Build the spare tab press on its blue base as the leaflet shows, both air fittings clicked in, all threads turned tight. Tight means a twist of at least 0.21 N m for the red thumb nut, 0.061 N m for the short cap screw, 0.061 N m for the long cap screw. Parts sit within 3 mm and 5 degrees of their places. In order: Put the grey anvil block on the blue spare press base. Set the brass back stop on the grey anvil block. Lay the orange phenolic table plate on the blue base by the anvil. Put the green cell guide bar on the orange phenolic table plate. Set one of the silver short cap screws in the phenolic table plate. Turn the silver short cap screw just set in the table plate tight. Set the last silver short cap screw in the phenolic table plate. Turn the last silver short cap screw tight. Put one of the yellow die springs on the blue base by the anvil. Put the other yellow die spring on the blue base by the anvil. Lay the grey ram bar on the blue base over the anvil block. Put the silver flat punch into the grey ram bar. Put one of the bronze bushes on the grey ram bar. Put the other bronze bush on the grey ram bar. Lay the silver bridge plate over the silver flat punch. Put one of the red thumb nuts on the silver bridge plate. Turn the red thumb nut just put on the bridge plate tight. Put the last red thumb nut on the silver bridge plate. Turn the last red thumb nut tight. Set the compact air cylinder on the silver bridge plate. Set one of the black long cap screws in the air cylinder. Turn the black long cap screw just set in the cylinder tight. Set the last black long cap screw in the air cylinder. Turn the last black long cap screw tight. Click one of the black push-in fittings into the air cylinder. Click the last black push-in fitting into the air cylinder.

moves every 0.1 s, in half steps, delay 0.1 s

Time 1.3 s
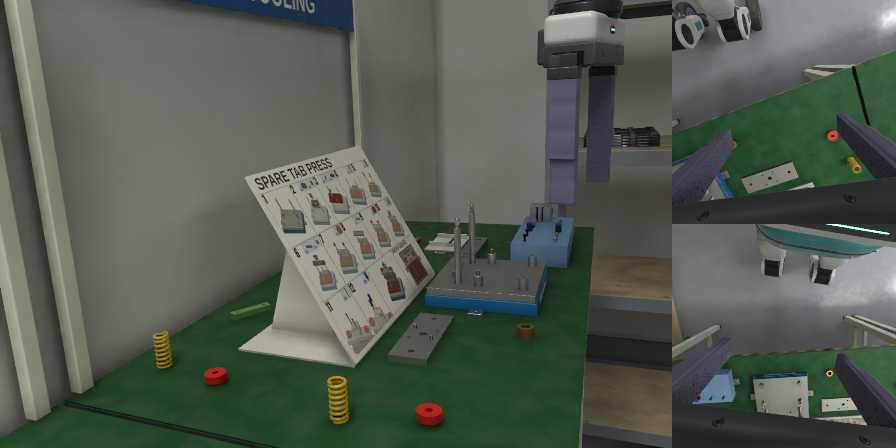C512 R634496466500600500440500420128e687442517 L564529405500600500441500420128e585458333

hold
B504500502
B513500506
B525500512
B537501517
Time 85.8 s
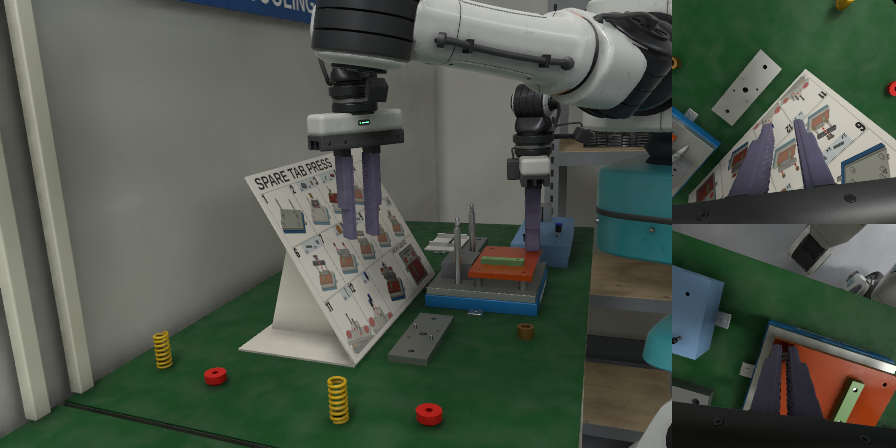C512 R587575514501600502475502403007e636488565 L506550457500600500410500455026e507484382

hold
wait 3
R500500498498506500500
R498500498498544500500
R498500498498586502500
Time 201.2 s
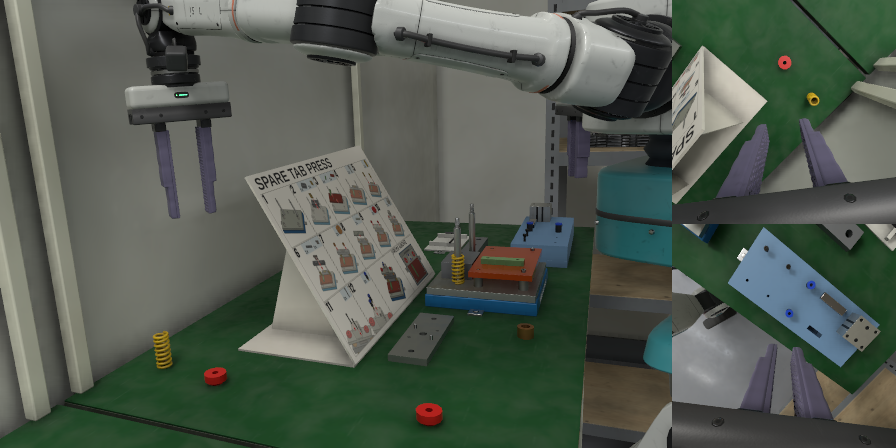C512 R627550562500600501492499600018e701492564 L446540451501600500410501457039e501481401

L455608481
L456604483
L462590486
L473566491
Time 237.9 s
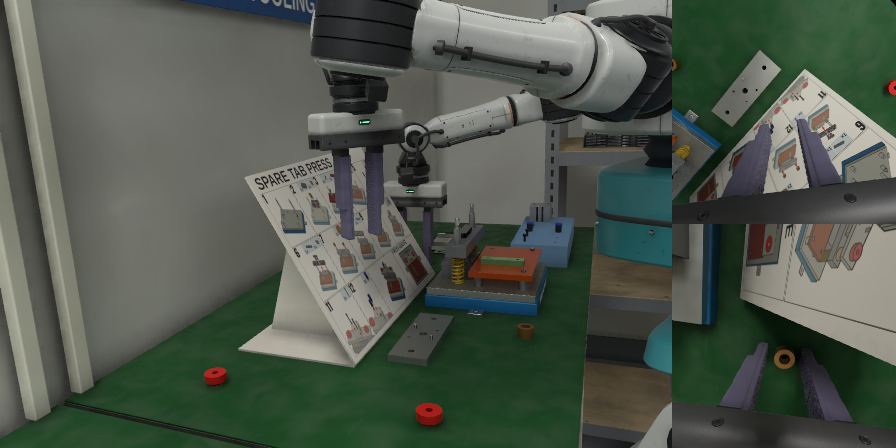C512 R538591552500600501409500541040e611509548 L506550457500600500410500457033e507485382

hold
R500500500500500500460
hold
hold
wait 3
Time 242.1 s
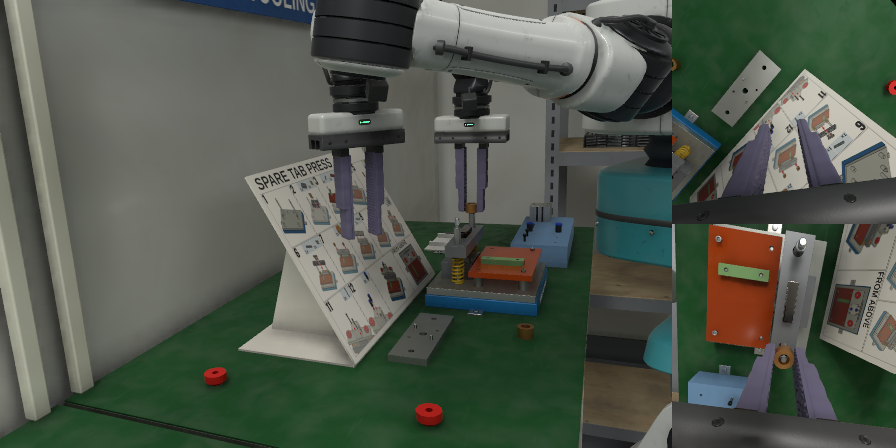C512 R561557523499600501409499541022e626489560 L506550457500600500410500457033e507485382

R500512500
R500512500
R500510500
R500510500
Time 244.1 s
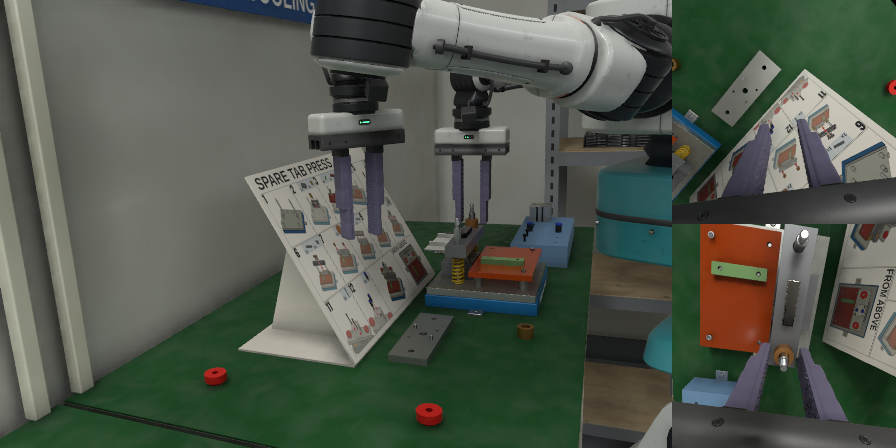C512 R561562523499600501409499542034e626491561 L506550457500600500410500457033e507485382

R500476500
hold
hold
hold
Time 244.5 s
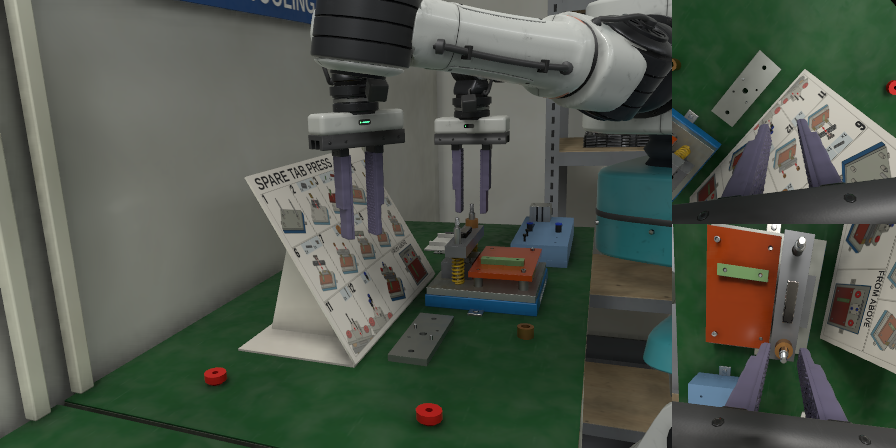C512 R561558523499600501409499542034e626489560 L506550457500600500410500457033e507485382

R500488500 L514508498498500498507
R504474502 L532518498494500497500
R520464512 L558530497489500495500
R539464524 L580542496485500494500
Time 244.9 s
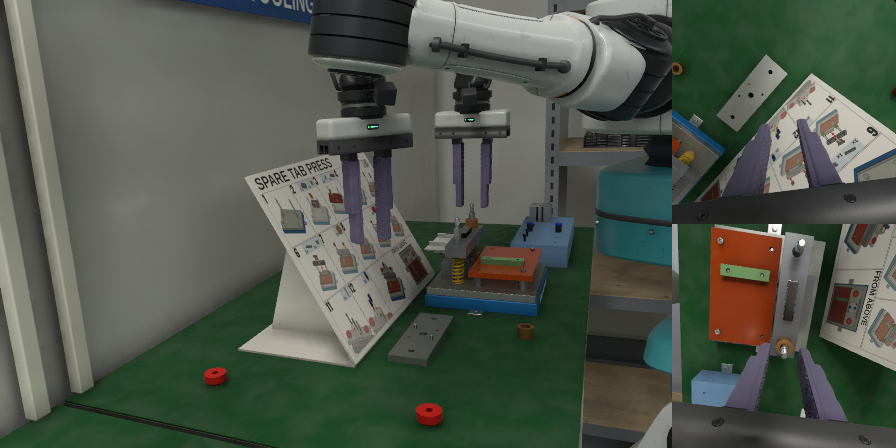C512 R562554524499600501409499542034e627487560 L511553457501600496410500457037e506484384

R567474540 L594548495483500492500
R589490554 L598550492483500490500
R602498560498500498500 L598550494483500490500e483488577
R606502562 L598550494483500490500e484490586
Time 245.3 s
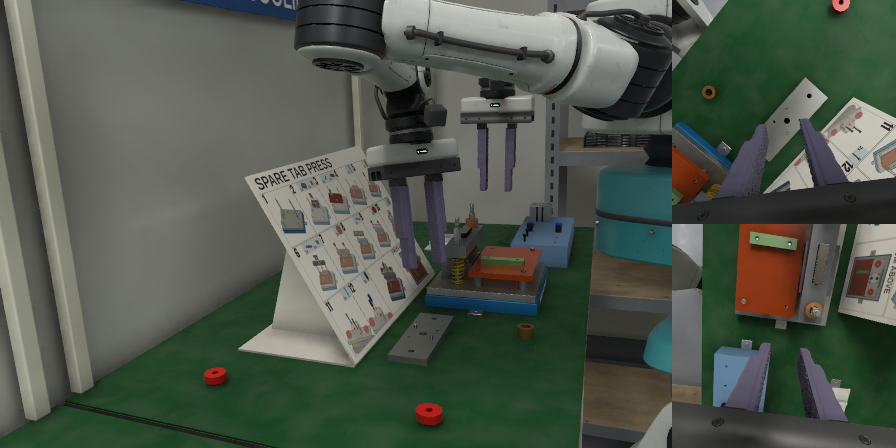C512 R578549533499600501409498542034e642485567 L531563456507598483410499457040e502482395

R608502564 L598550494483500490500e490498600
R610502563 L598550494485500490500
R608502564e626510495 L594548495485500490500
R608504564e623510483 L586544496485498492500
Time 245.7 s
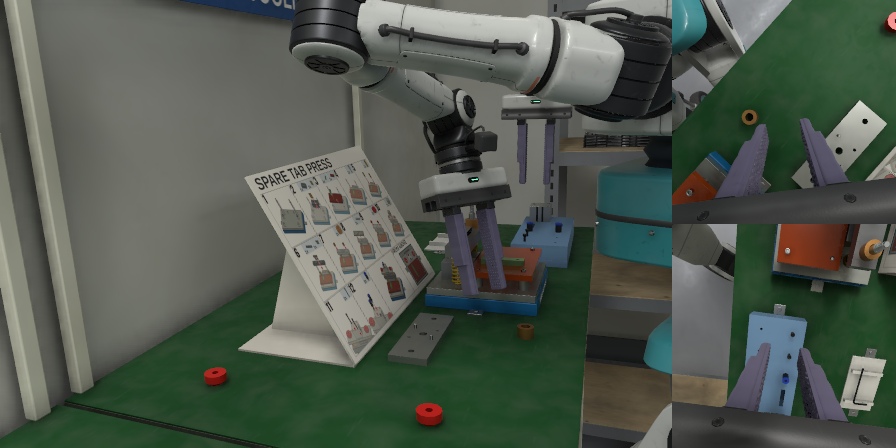C512 R601550547499600501409498542034e669488572 L553574454513595470410499457040e500481417

R604504562500498496500e616516476 L566534498489498493500
R595502557e603516470 L542522499495500495500
R573502542e573508471 L518510500498500496500
R547500527500500498500
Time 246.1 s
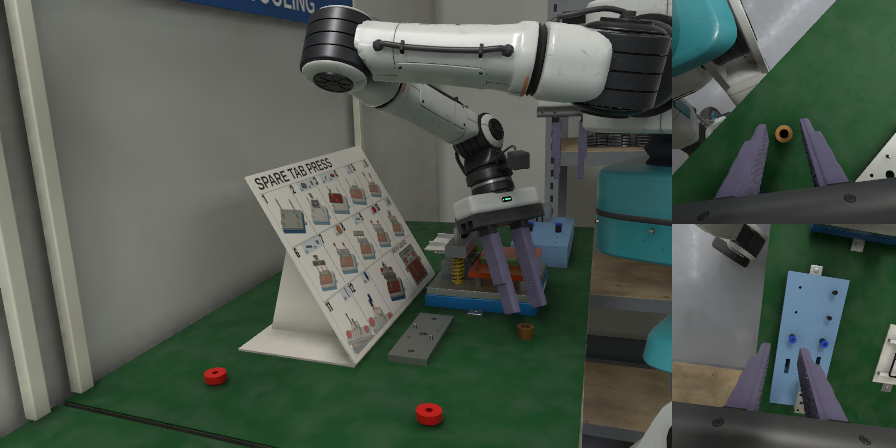C512 R623550560499600500409499541034e695491566 L565581454517591463410499457040e501486435

R520498514
R504500503 L500500500
R500502500
hold
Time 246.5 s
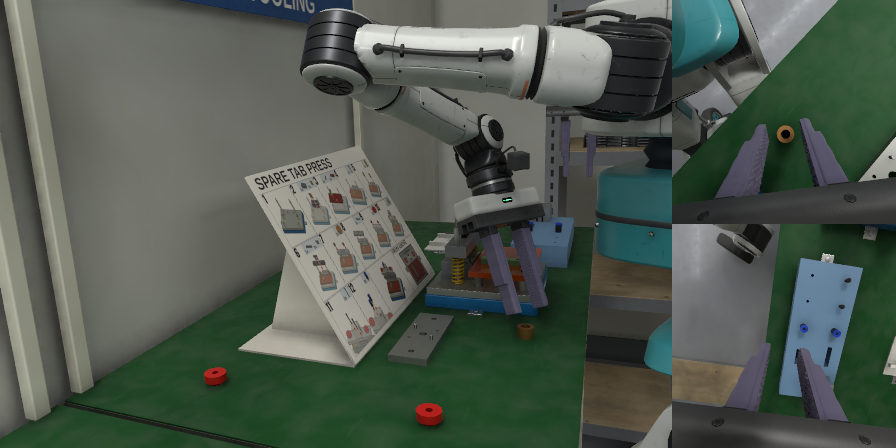C512 R627550562500600500409500541034e702492564 L565581454517591463410500457040e502487435

hold
L500510500
L500520500
L500530498
L500536500502500500500
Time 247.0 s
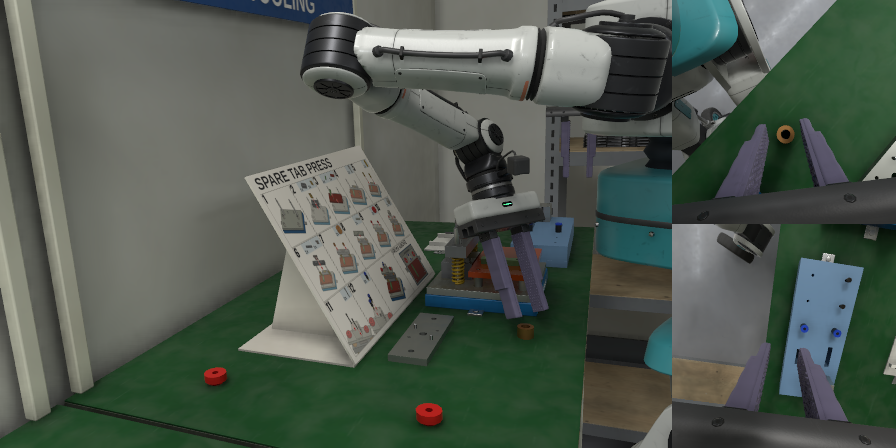C512 R627550563500600500409500541034e701492564 L566583454518591463410500457040e502489436

L500530500
L500520500
hold
L500502500
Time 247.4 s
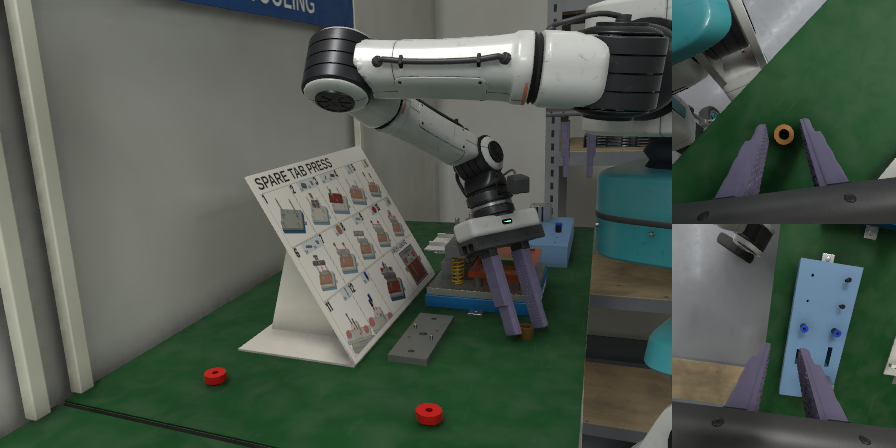C512 R627550563500600500409500541034e701492564 L566589454518591464410500457040e501493437

hold
hold
L500500500500500500460
hold
hold
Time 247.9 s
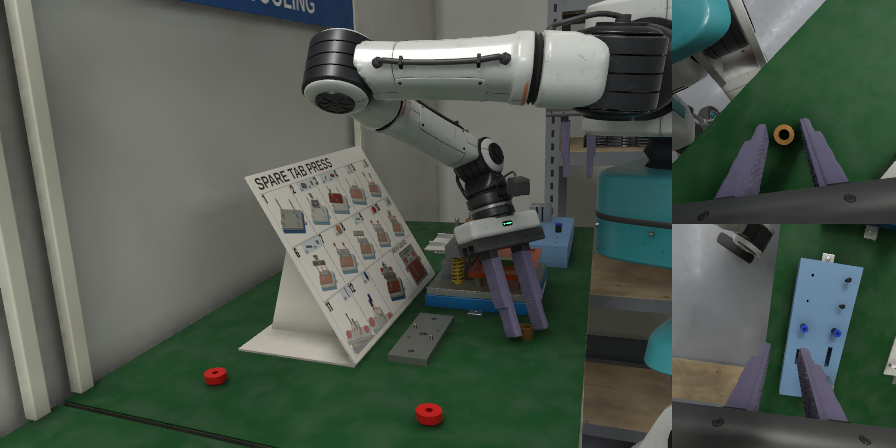C512 R627550563500600500409500541034e701492564 L566590454518591464410500457036e501493437

hold
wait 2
L500494502
L498482504
L494460515
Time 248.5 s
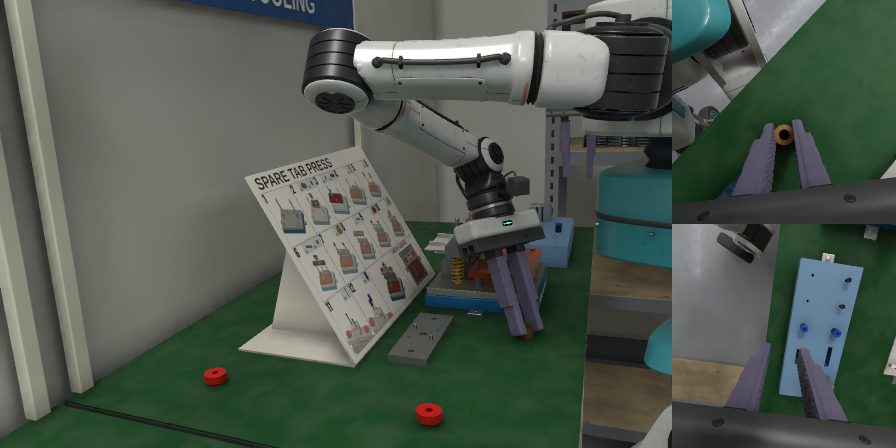C512 R627550563500600500409500541034e701492564 L566589454518591464410500457021e501492437

L486438532e504460498
L478422553e509452505
L472416570e511452511
L469412578
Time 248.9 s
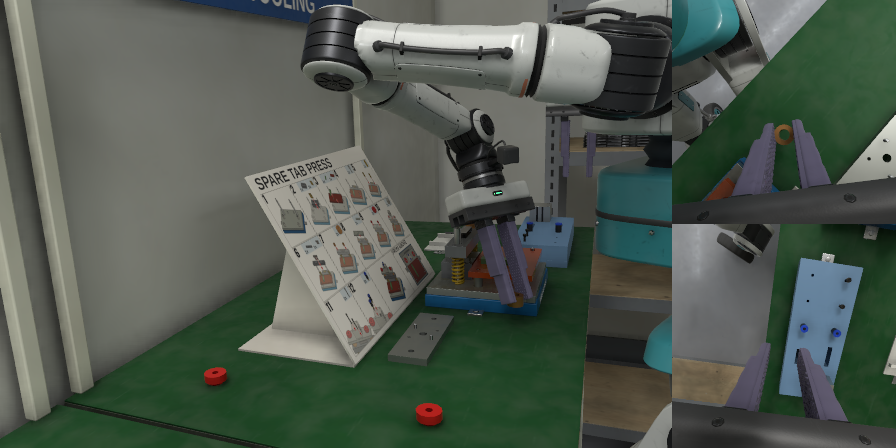C512 R627550563500600500409500541034e701491564 L563577461518592464410500456021e502485436

L467410580
L467414580
L468420582
L469440580
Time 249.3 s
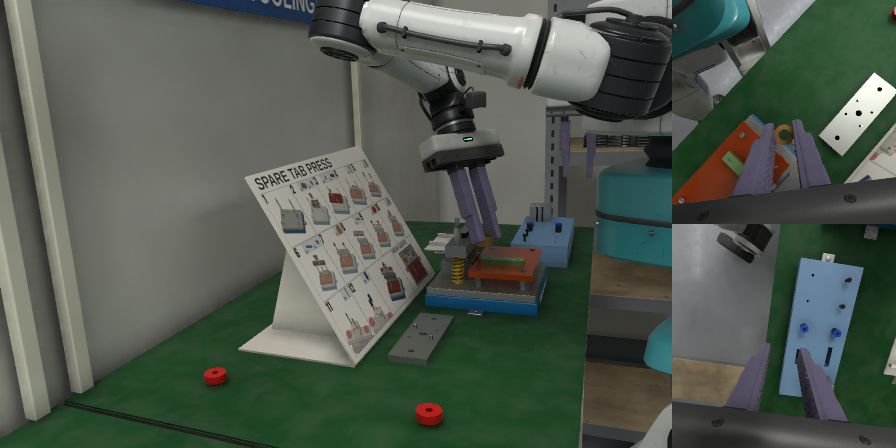C512 R627550562500600500409500541034e701492564 L556557478518591464410501456021e505476440

L472468570
L480492549e516498532
L489508525e508500517
L495510511e503502508
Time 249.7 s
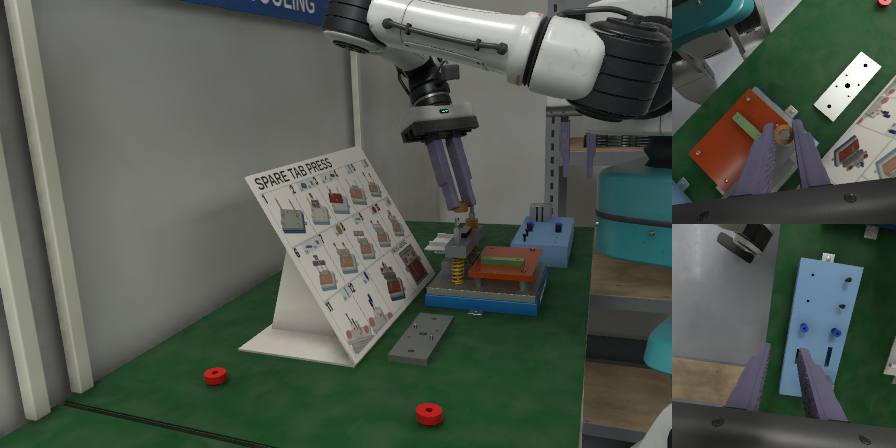C512 R627550563500600500409500541034e701491564 L550549493518591463410501457021e510474449

hold
hold
L500502500
hold
hold
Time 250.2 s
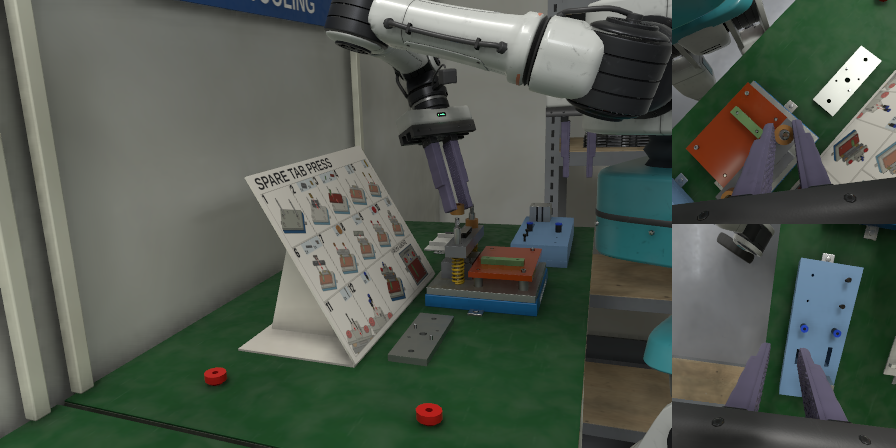C512 R627550563500600500409500541034e701491564 L549550494518591464410500457021e510475450

L500512500
L500522500
L500522500
L500516500
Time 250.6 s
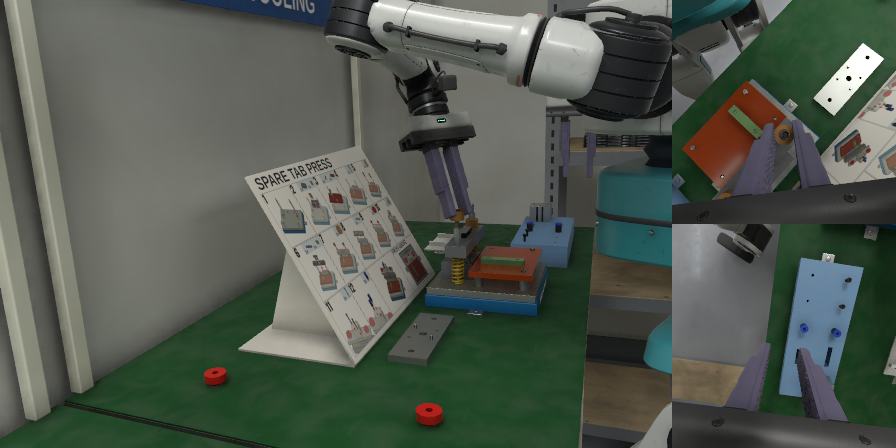C512 R627550563500600500409500541034e702491564 L549553494518591464410500457021e510476450

L500508500
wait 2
L500500500
L500502500
L500506500
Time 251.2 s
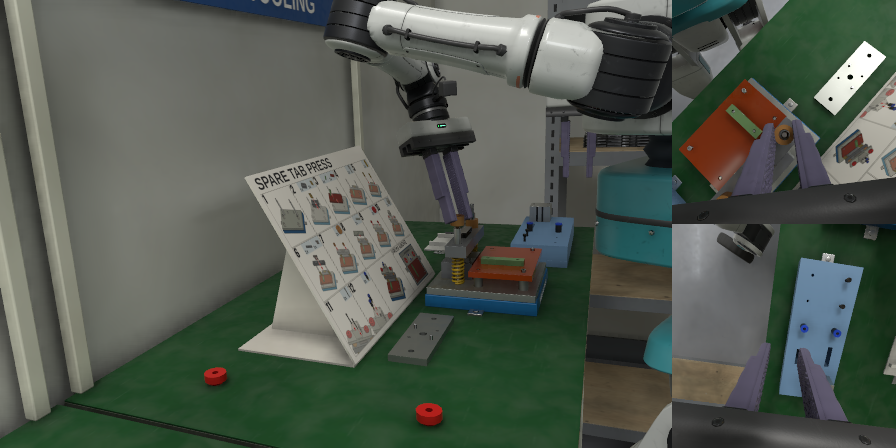C512 R627550563500600500409500541034e702491564 L549555494518592464410500457021e510477450

L498508500
L500510500
L500510500
L500510500
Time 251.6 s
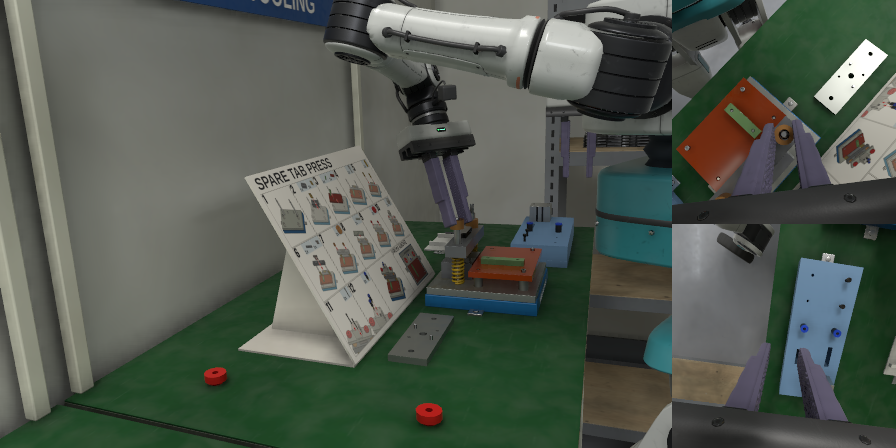C512 R627550563500600500409500541034e702491564 L549557494518591464410500457021e509478451

L500510500
L500510500
L500510500
L500510500
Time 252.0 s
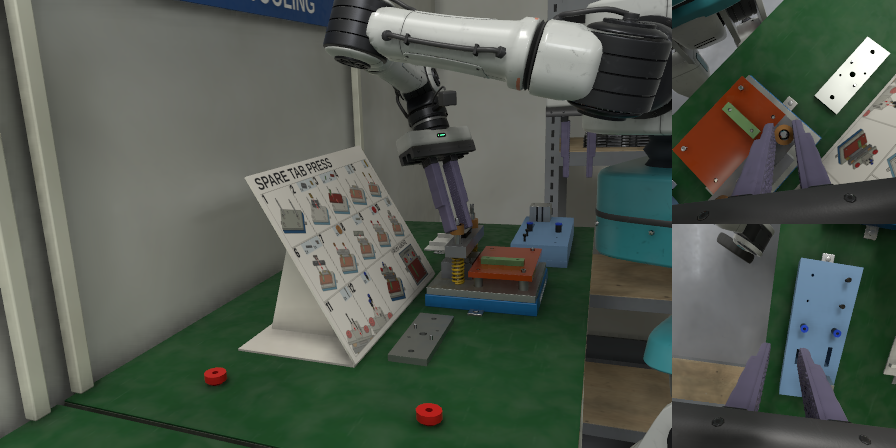C512 R627550563500600500409500541034e702491564 L549559494518591464410500457021e509479451

L500510500
L500510500
L500510500
L500510500
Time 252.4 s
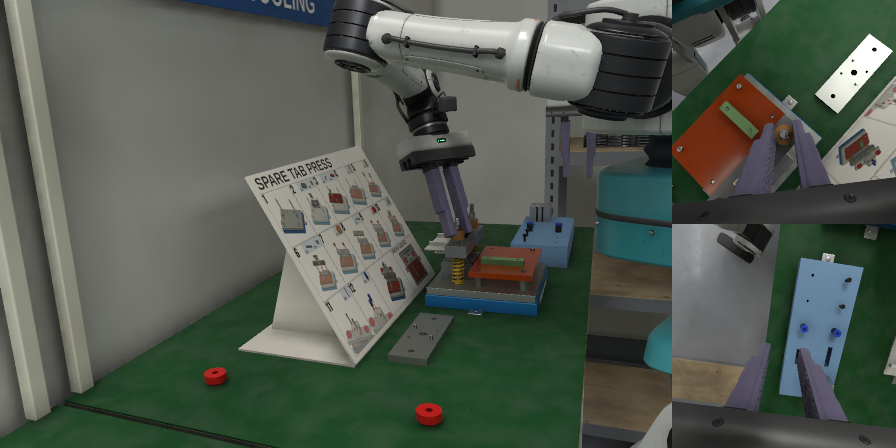C512 R627550563500600500409500541034e702491564 L549561494518591464410500457021e509481451

L500508500
L500508500
hold
hold
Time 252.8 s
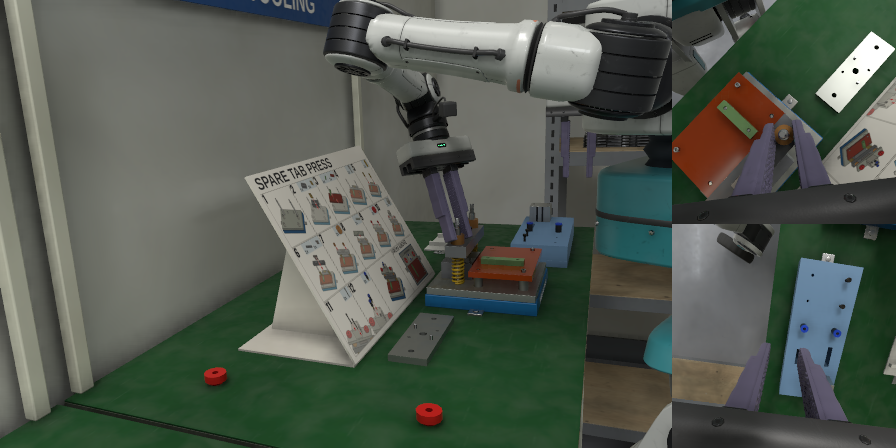C512 R627550563500600500409500541034e701491564 L549563494518591464410500457021e509482451

L500502500500500500513
hold
hold
hold
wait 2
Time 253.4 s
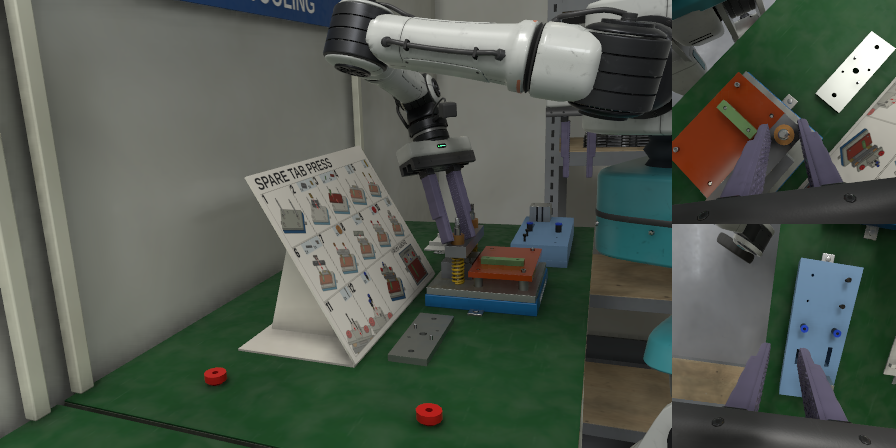C512 R627550563500600500409500541034e702491564 L549563494518591464410500457034e509482452

L500498500
L500486500e502488498
L500474500e504480498
L500468500
L500470500
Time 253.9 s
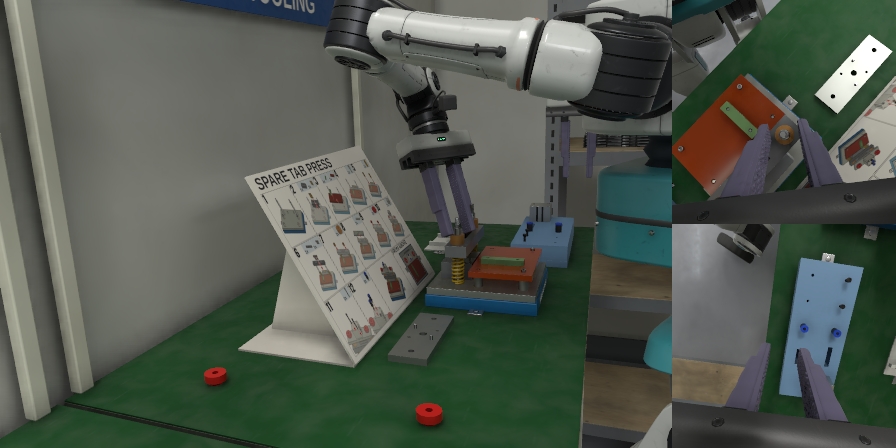C512 R627550563500600500409500541034e701491564 L549560494518592464410500457034e509480451

L500482500
hold
hold
L500490500500500500538
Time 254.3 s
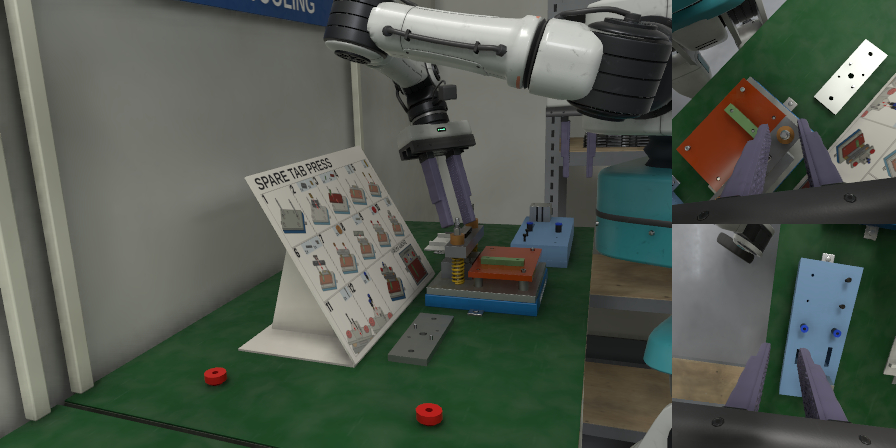C512 R627550563500600500409500541034e701491564 L549557494518592464410500457034e509478450

L498478496500502500500
L490472483506510499500
L480476466514520498500
L467500446520532498500
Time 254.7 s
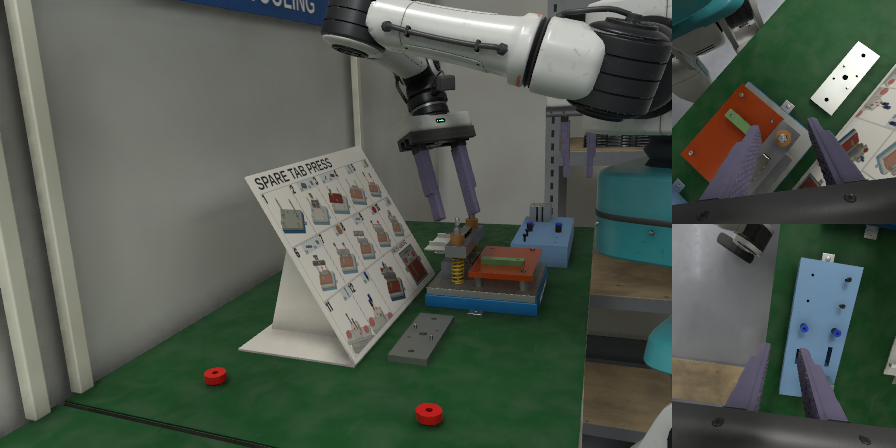C512 R627550563500600500409500541034e702491564 L547552491516593466408502461069e509476448

L460532432522544497500e464510404
L457558427522548499500e468524399
L457572427523548503500e473536396
L457580427523546503500e483544393
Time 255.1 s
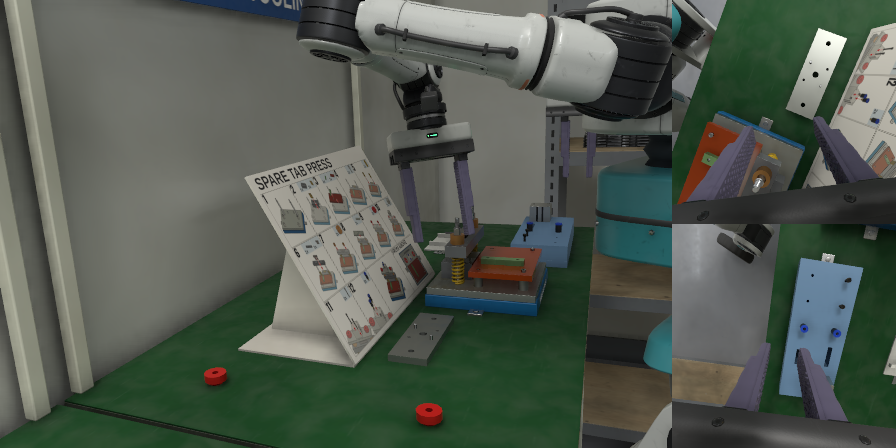C512 R627550563500600500409500541034e702491564 L539560477508597479400507494072e502478428

L459578428523546503500e492546384
L462576432520544502500
L465568440518540502500
L474552455514530502500
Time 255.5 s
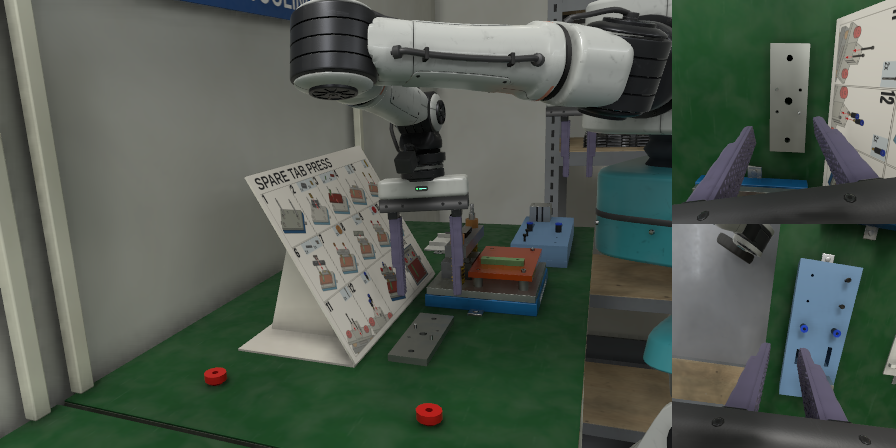C512 R627550562500600500409500541034e702491564 L530578461502600494404503528072e500488402

L485532472508520503500
L492516487
hold
L500500500500500500500
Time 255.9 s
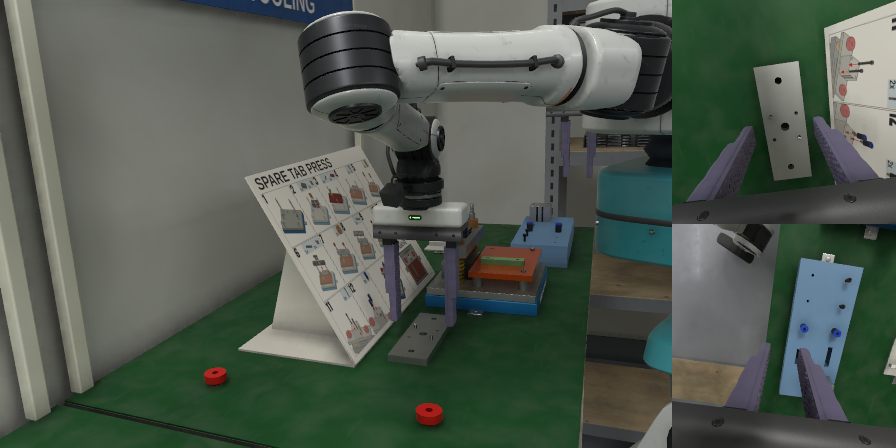C512 R627550563500600500409500541034e702491564 L527584456500600499409500541072e503494389

hold
hold
L498508502
L498518504
L500526504502500500500
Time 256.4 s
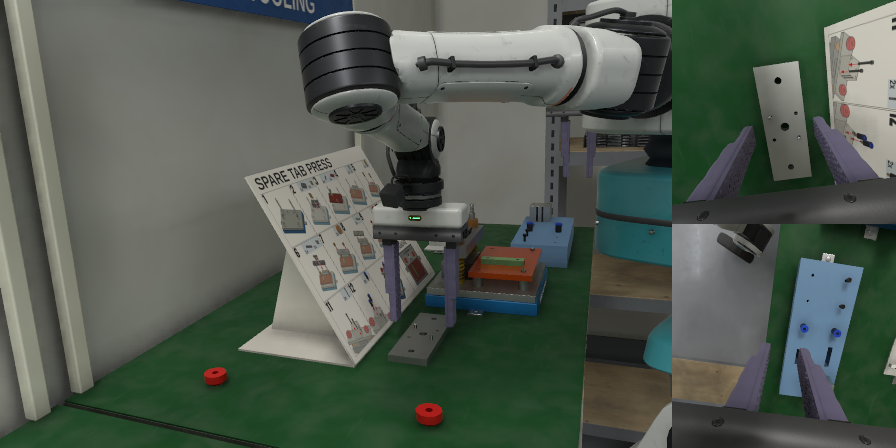C512 R627550563500600500409500541034e702491564 L527584456500600500409500541072e503494389

L500528504
L500524502
L500516500
L500508500
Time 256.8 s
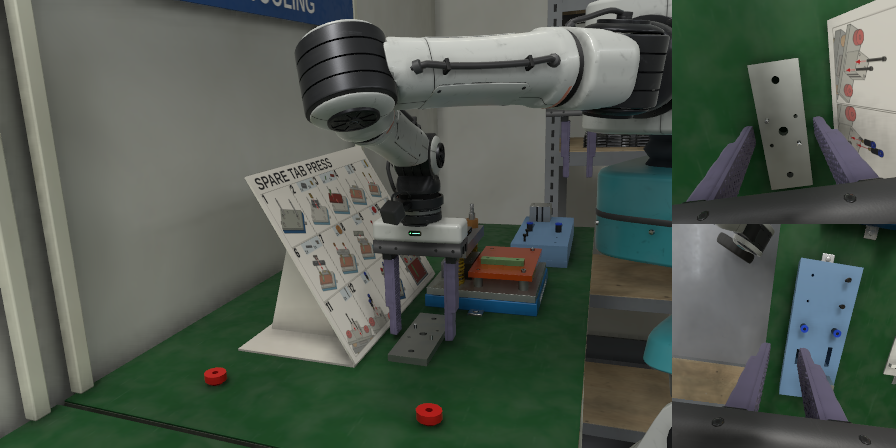C512 R627550563500600500409500541034e702491564 L527590457500600500409500541072e502496391

hold
L500500500
hold
L500500500500500500460
L500500500500500500460
L500500500500500500460
hold
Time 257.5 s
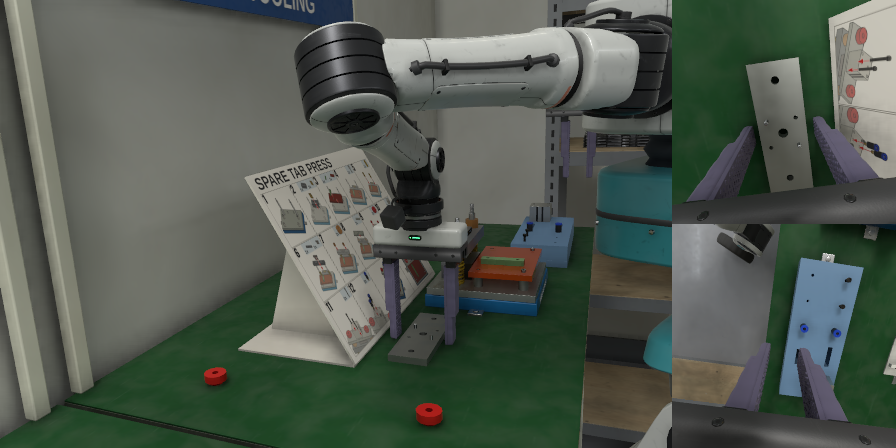C512 R627550563500600500409500541034e702491564 L527591457500600500409500541072e502496391

L500500500500500500460
L500500500500500500490
L500498500500500500490
L500486502500500502490
L502470504
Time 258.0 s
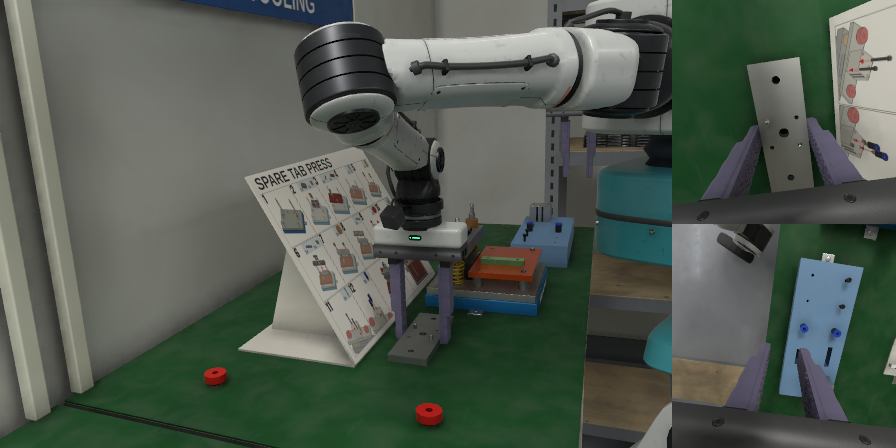C512 R627550563500600500409500541034e702491564 L527591457500600500409500541056e502496391

L508444513500500500500
L513418525e498466514
L518402536e493454529
L521394542e495452541
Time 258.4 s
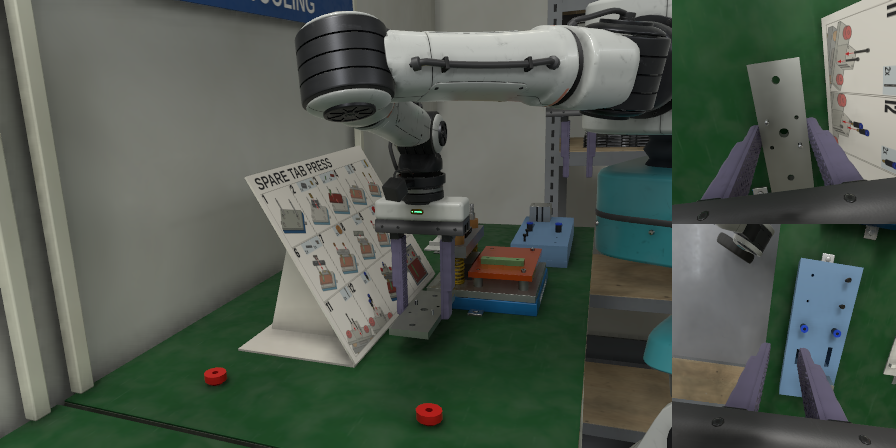C512 R627550562500600500409500541034e702491564 L529579460500600501409500541056e502492392

L526394545e496448547
L526398549e498450553
L531416561e500448570
L539440572e505450588
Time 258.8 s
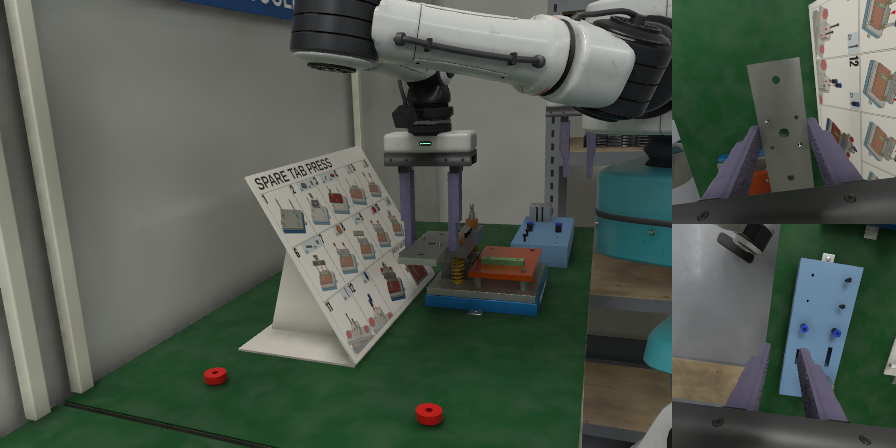C512 R627550563500600500409500541034e701491564 L534557470500600500409499541056e501481402

L547468587e511458607
L554488600e516472619
L557498604e527482622
L555500602e534488613
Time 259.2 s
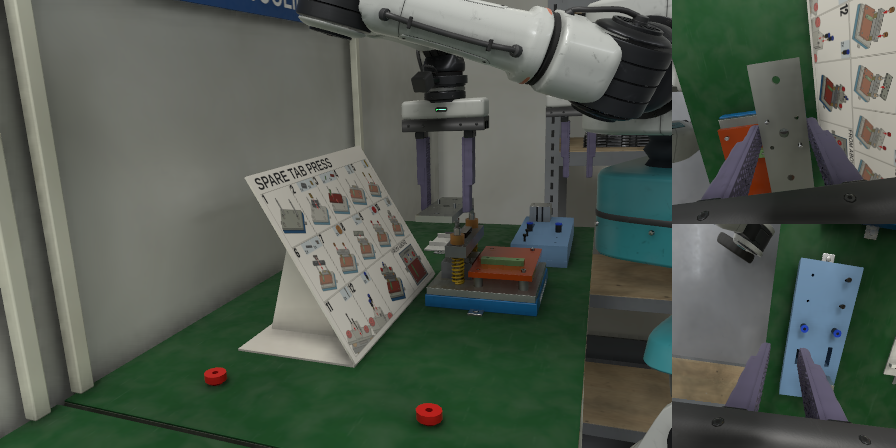C512 R627550563500600500409500541034e701491564 L544548488500600499409500541056e503472426

L547506587e533498593
L536512568e526504569
L519516540e515508539
L506514517e506506515
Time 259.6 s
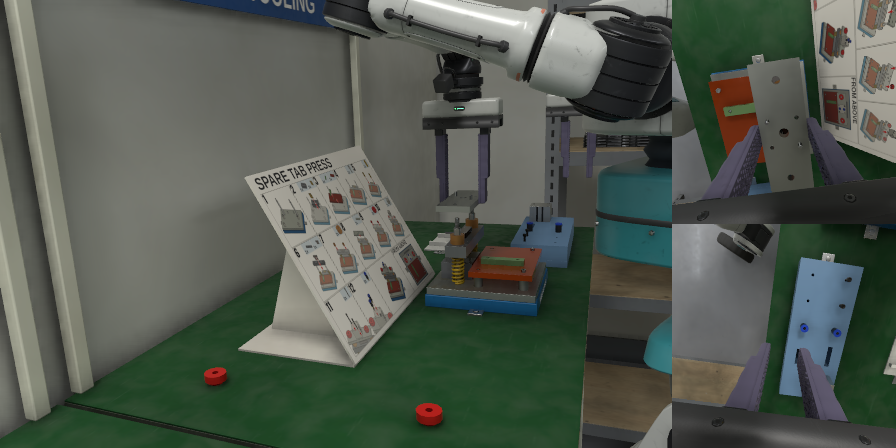C512 R627550563500600500409500541034e701491564 L554550507500600499409500541056e510471447

L500508504
hold
hold
hold
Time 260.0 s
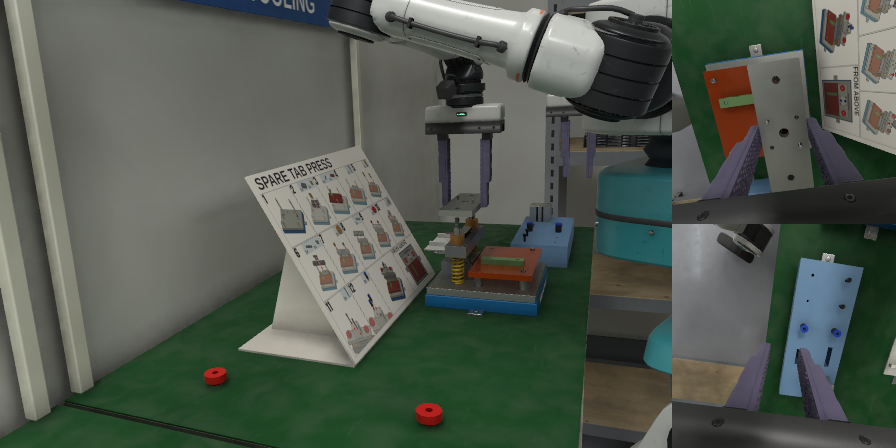C512 R627550563500600500409500541034e701491564 L555552509500600500409500541056e511471449

L498502500
L498504502
L498506502500500498500
L500508500
L500510498
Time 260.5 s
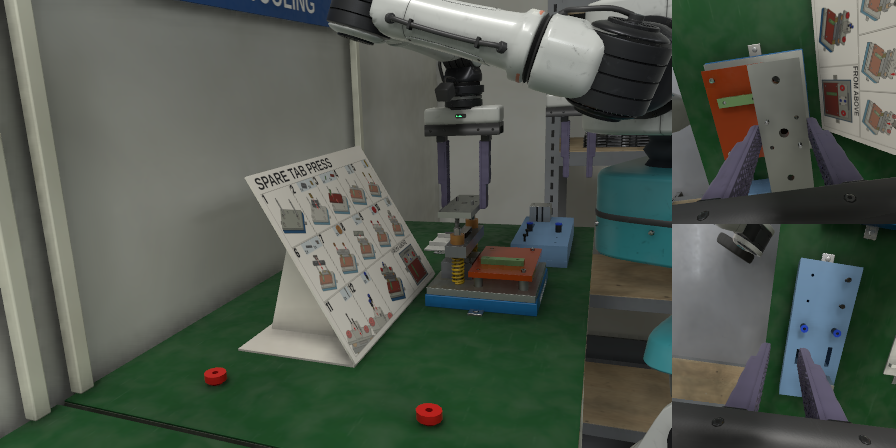C512 R627550563500600500409500541034e702491564 L555553509500600500409500541056e511472450

L500510498
L500508500
L500508500
L500508500
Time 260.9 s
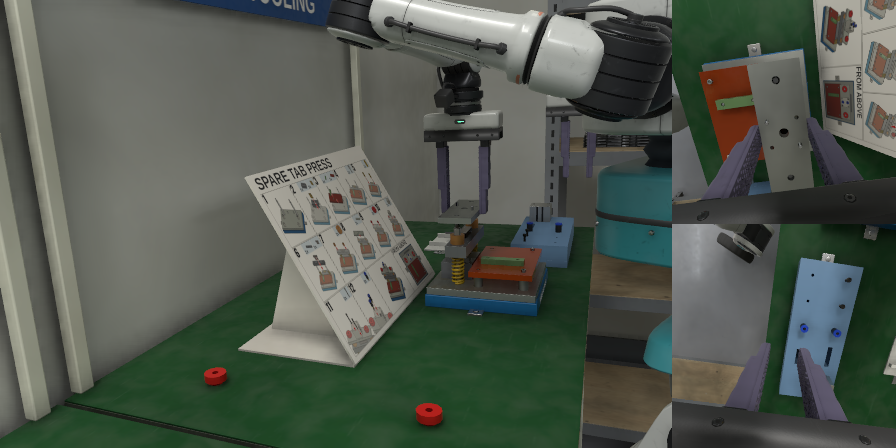C512 R627550563500600500409500541034e702491564 L555555509501600500409500541056e510473450

L500508500
L500508500
L502508500
hold
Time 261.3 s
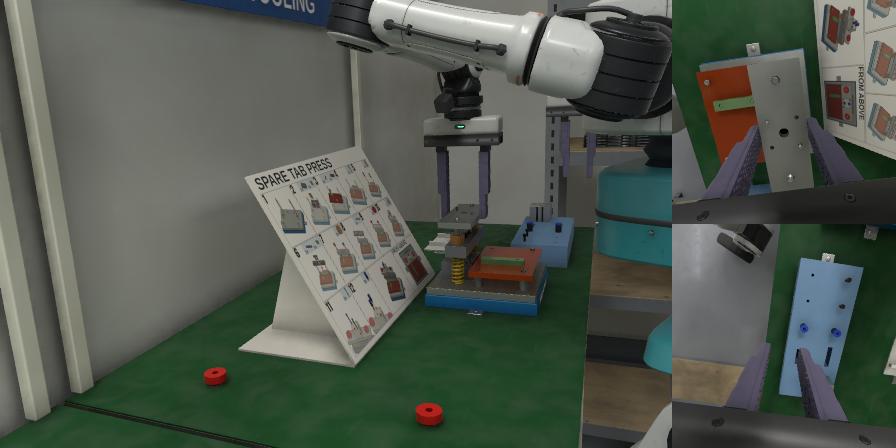C512 R627550563500600500409500541034e702491564 L555557509500600500409500541056e510475450

hold
hold
L500502500500500500510
hold
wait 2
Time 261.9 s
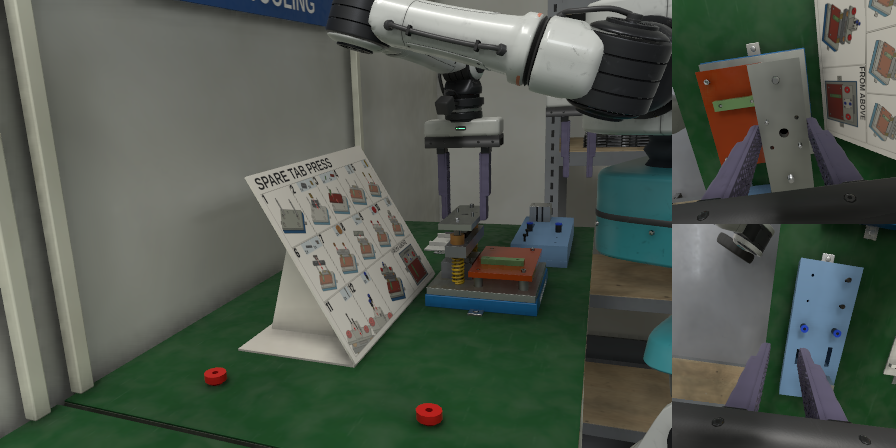C512 R627550562500600500409500541034e702491564 L555558509500600500409500541056e510475450

L500500500
L500490500
L500478500
L500474500
